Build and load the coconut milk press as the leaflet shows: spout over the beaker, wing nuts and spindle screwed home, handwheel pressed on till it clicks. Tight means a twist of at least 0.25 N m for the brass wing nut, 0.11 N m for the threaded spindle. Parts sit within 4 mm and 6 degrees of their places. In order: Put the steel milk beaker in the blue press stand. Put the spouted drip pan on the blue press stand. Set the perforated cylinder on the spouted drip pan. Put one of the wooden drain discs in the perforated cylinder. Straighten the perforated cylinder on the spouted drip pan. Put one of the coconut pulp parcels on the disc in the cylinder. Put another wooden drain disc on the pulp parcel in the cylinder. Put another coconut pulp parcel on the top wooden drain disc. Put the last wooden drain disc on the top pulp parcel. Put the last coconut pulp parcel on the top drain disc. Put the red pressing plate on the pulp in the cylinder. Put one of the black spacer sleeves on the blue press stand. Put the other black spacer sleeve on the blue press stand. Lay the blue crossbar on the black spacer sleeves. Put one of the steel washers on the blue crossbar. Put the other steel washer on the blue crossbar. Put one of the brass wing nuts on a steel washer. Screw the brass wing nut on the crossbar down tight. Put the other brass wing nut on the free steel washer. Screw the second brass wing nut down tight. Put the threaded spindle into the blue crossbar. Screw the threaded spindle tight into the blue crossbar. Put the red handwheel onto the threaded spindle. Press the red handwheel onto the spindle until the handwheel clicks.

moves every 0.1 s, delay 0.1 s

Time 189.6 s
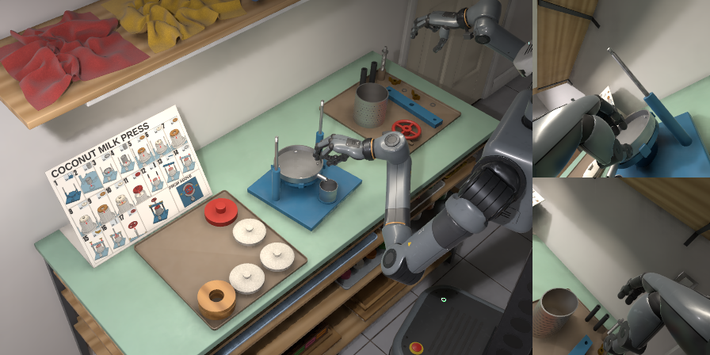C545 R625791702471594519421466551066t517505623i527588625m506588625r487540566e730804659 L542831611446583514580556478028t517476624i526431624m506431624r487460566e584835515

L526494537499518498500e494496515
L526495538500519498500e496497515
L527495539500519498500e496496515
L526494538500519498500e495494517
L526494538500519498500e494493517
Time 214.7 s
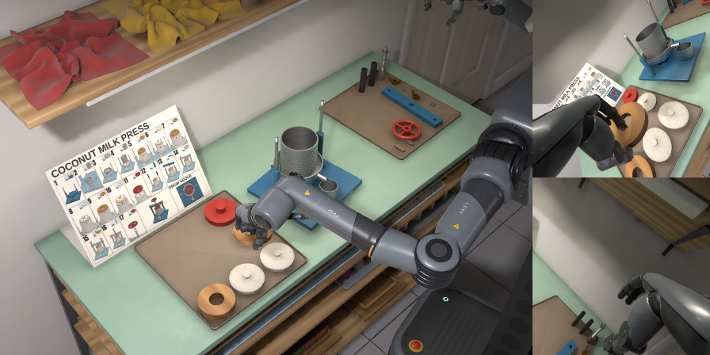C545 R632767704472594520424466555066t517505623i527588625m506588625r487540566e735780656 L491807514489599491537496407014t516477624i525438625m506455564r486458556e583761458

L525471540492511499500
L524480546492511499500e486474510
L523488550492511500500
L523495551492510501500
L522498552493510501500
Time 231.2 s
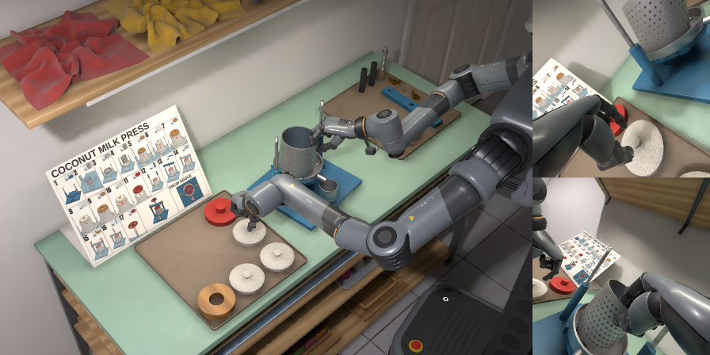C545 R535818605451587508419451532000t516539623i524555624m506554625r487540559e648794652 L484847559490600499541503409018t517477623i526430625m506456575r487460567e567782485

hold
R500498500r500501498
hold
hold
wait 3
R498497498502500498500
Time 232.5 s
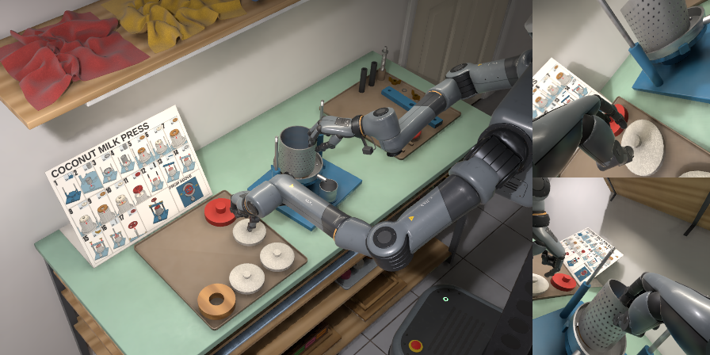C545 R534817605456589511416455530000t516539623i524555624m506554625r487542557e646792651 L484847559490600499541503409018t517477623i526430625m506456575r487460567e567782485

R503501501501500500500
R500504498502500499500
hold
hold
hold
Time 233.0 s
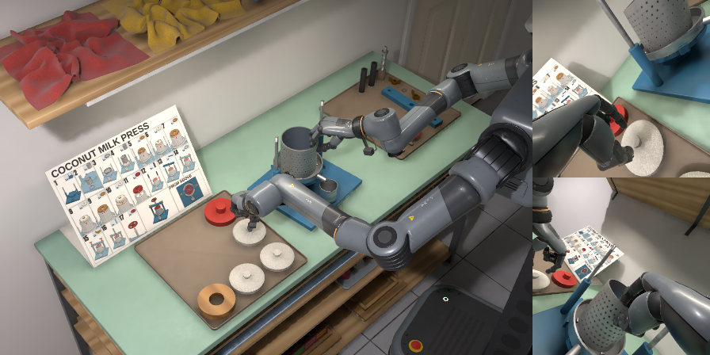C545 R535819605457589513415455529000t516539623i524555624m506554625r487542557e646792651 L484847559490600499541503409018t517477623i526430625m506456575r487460567e567782485

hold
hold
R500499500
R500500500
hold
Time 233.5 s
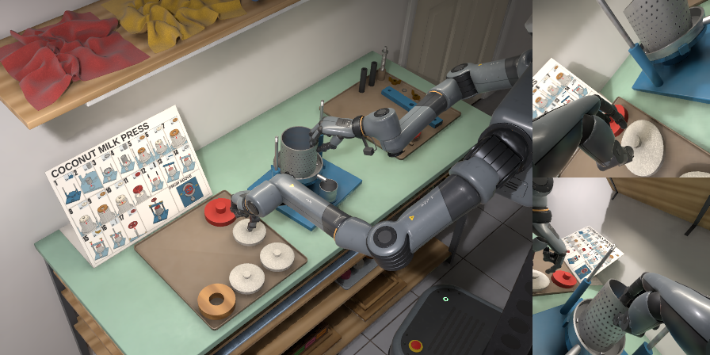C545 R535819605457589513415455529000t516539623i524555624m506554625r487542557e646792651 L484847559490600499541503409018t517477623i526430625m506456575r487460567e567782485

Ri499487494r500501500
hold
hold
hold
hold
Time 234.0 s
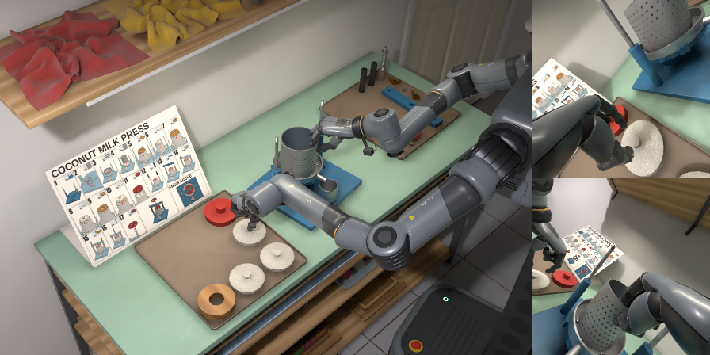C545 R535819605457589513415455529000t516539623i524555624m506554625r486543556e646792651 L484847559490600499541503409018t517477623i526430625m506456575r487460567e567782485

hold
R501499502501500499500
R501499503502500498500
Re498495502
R500499500
R500500499500500501500
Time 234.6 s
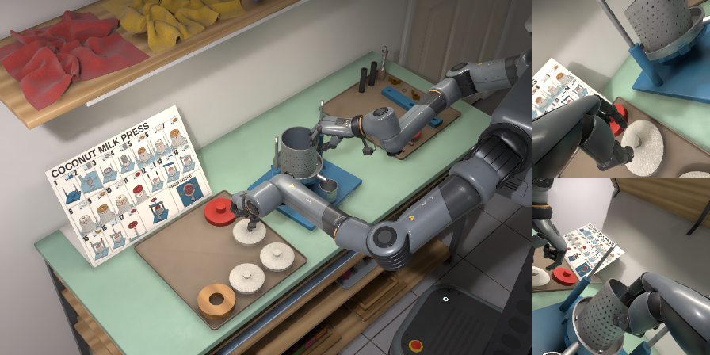C545 R535819606459590514414457528000t516539623i524555624m506554625r486543556e645791651 L484847559490600499541503409018t517477623i526430625m506456575r487460567e567782485

hold
R501500500
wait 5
R500500500500500500500t502513496i499493498m500493497
Rt500499500i500499500m500499500
Ri500501500m500501500
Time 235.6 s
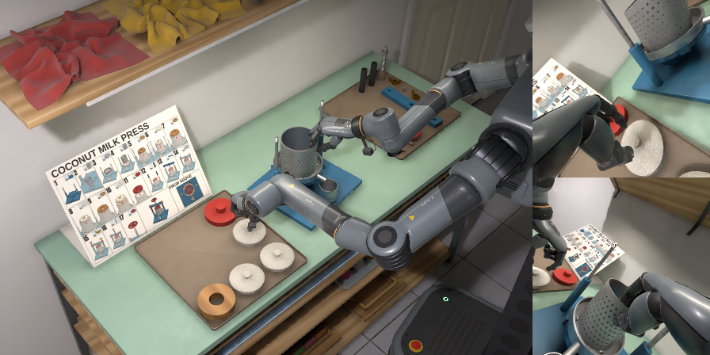C545 R535819606459590514415457528002t516538624i524556625m506555625r486543556e645791651 L484846559490600499541503409018t517477623i526430625m506456575r487460567e567782485

Rt500499500i500501500m500502500
Rt500499499i500502499m500502499
Rt500498500i500503500m500503500
Rt500491500i501510500m500509500r500499504
Rt500488500i501512500m500511500r500499505
Rt501491500i501508500r500499505
Ri500503500r500499505
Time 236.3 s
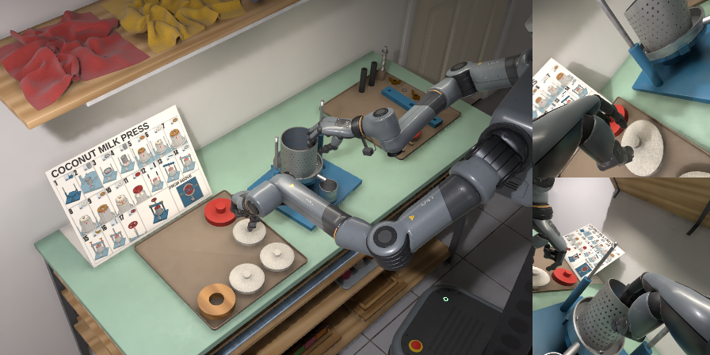C545 R535819606459590514415456528022t516528623i525567624m506566625r487542560e645791651 L484847559490600499541503409018t517477623i526430625m506456575r487460567e567782485

Rr500499505
Rr500499504
hold
hold
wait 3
R500494500 L501508500500499500500
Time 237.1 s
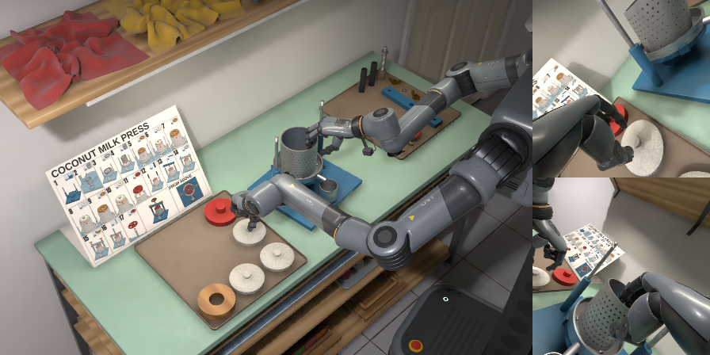C545 R535819606459590514415456528027t517525623i525568624m506568625r487540566e645791651 L484847559490600499541503409018t517477623i526430625m506456575r487460567e567782485

R500486500 L501516500
R501476501 L501518500499499500500
R502468502 L500514500
R509462509500501499500e500487512 L500508501
R516459516499502499500e505485517 L500503500500500500500t500498500i500504500
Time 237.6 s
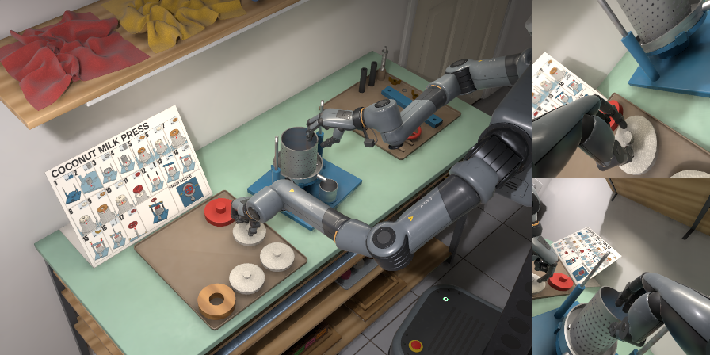C545 R536808607459590514415456529027t517525623i525568624m506568625r487540566e644787654 L485853559490600499542503409018t517478623i526430625m506456575r487460567e567785487

R521459522499503499500e510486520 Lt500496500i500506500
R523459525500503499500
R524458526500503499500 Lt500495500i499506499
R524458526500504499500 Li499506500
R525460527500504498500 Lt500495500i499506500
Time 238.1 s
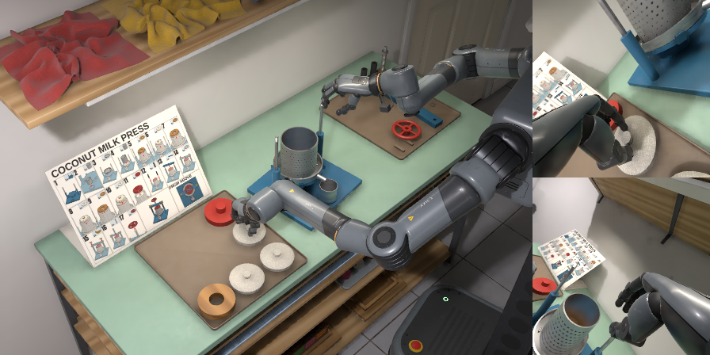C545 R547788618460591515416457533027t517525623i525568624m506568625r487540566e650782662 L485853559491600498542503409013t517476624i525436625m506456575r487460567e567785487

R526463529499503498500e517484518 Lt500495500i500500499
R527468533499503498500 Lt501499500i500503499
R528474537500503499500 Lt501493498i499509497m500500499r500500499
R529483541500504499500 Lt502488497i499516495m500500497r500500497
R530491544499504498500 Lt502483495i499519493
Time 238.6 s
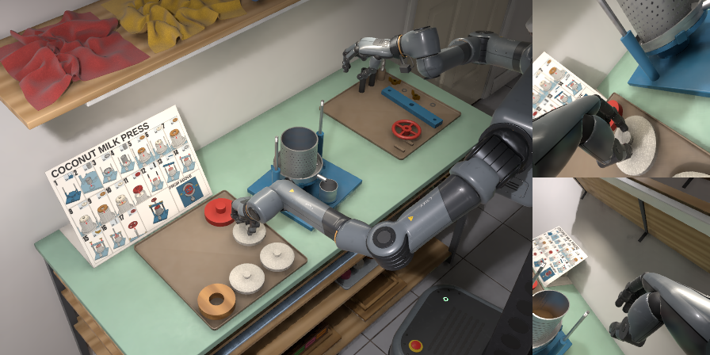C545 R563768637463591517417459538027t517525623i525568624m506568625r487540566e665775673 L485853559490600499542503409009t516473623i525439625m506456575r487460566e567785487

R530496545499503498500e547496513 Lm500500497r500500497
R530499546500503499500e551495510 Lm500500497r500500497
R529500545500503499500 Lm500500497r500500497
R529500545500503499500 Lm500500497r500500497
R530500545500503499500
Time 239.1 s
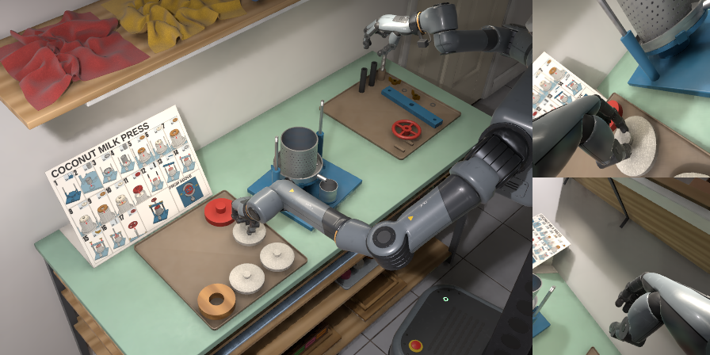C545 R580767661466592517418462543027t517525623i525568624m506568625r487540566e692773677 L485853559490600499542503409008t516472623i525440625m506456570r487460562e567785487

R530500545499504499500 Lm500500497r500500497
R531500544499504499500
R533500543500503499500
R537500539500503499500 Lm500500497r500499498
R541500536500504498500
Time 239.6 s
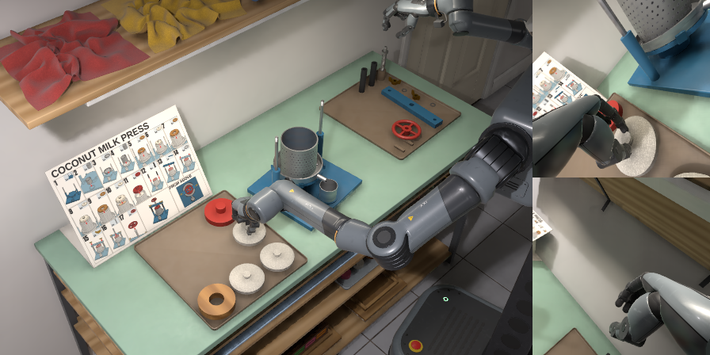C545 R597767684468593518421463548027t517525623i525568624m506568625r487540566e715772672 L485853559490600499542503409008t515472623i525440625m506456566r487460558e567785487

R544500530499504498500
R546501527499503499500 Lt504484496m500499499r500498499
R547501524500503499500
R545500521500504498500
R538500517
